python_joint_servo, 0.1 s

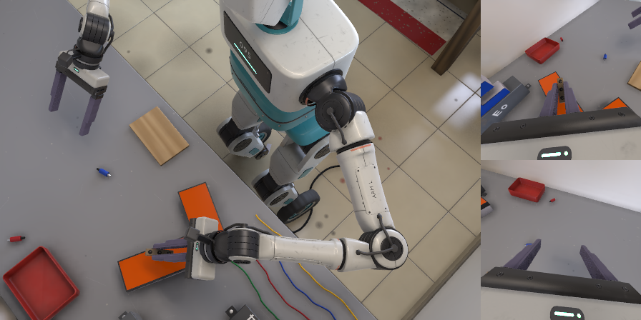R joints 91 53 -86 113 -117 62 47, 583 -168 133, 63 23 -74, 34 -94 0, 102. L joints 48 72 -43 113 -97 52 1, 549 261 125, 61 -45 -65, -57 -82 3, 15. Torso joints 354. Base. Camera 495 523 1222, -20 -30 -93, -85 53 0
right.servo_j([1.585, 0.924, -1.503, 1.970, -2.043, 1.088, 0.812])
right.gripper.move(0.102)
left.servo_j([0.846, 1.260, -0.742, 1.979, -1.690, 0.908, 0.017])
left.gripper.move(0.015)
torso.move(0.354)
base.move(0.000, 0.000, 0.000)

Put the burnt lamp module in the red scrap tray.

right.servo_j([1.586, 0.923, -1.504, 1.970, -2.043, 1.090, 0.814])
left.servo_j([0.844, 1.263, -0.742, 1.981, -1.690, 0.904, 0.017])
left.gripper.move(0.000)
base.move(0.000, 0.000, -0.105)
